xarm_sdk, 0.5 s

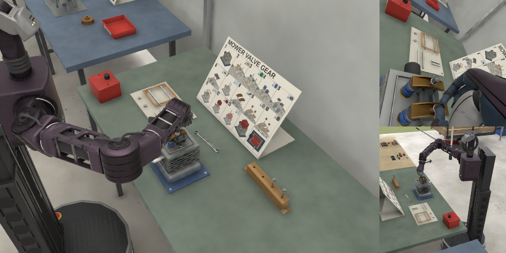R 479 -110 190, 1 -1 -100, 35 94 -1, 0, tips 15 29 90, 15 47 92, 6 36 55, -8 33 50, -18 33 45. Base. Camera 269 -965 1080, 20 68 -70, 96 -27 1
arm.set_servo_cartesian([479.4, -110.2, 189.7, -179.3, 0.7, 159.3])
arm.set_gripper_position(4)
arm.move_thumb(14.8, 28.6, 89.6)
arm.move_index(15.4, 47.1, 91.6)
arm.move_middle(5.7, 36.3, 54.8)
arm.move_ring(-7.8, 33.1, 50.1)
arm.move_little(-17.5, 32.9, 45.2)
base.move(0.0, 0.0, 0.0)

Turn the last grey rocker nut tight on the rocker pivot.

arm.set_servo_cartesian([478.4, -111.7, 189.4, -179.9, 0.3, 109.4])
arm.set_gripper_position(0)
arm.move_thumb(15.7, 35.3, 86.9)
arm.move_index(17.5, 39.3, 87.0)
arm.move_middle(5.7, 36.7, 53.4)
arm.move_ring(-8.8, 34.1, 48.1)
arm.move_little(-17.6, 33.9, 43.6)
base.move(0.0, 0.1, 0.0)
